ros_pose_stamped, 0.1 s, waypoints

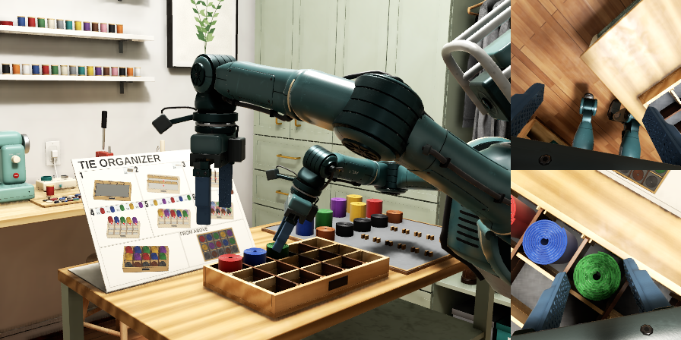R 496 -214 77, 42 6 -90, 16 -99 1, 60. L 533 183 242, 0 0 -100, 0 -100 0, 110. Base. Camera 289 1025 443, 21 -97 -16, -98 -21 2
right_pose: {position: {x: 0.4963, y: -0.2136, z: 0.0767}, orientation: {x: -0.973, y: -0.077, z: -0.219, w: 0.014}}
right_gripper: {position: 0.0604}
left_pose: {position: {x: 0.5333, y: 0.1825, z: 0.2415}, orientation: {x: -1.000, y: -0.001, z: -0.001, w: 0.000}}
left_gripper: {position: 0.1100}
base: {forward: 0.0000, left: 0.0000, turn_left: 0.000}

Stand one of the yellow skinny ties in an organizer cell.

right_pose: {position: {x: 0.4852, y: -0.2569, z: 0.1067}, orientation: {x: -0.973, y: -0.072, z: -0.217, w: 0.014}}
left_pose: {position: {x: 0.5329, y: 0.1824, z: 0.2409}, orientation: {x: -1.000, y: -0.001, z: -0.001, w: 0.000}}
base: {forward: -0.0003, left: 0.0000, turn_left: 0.000}
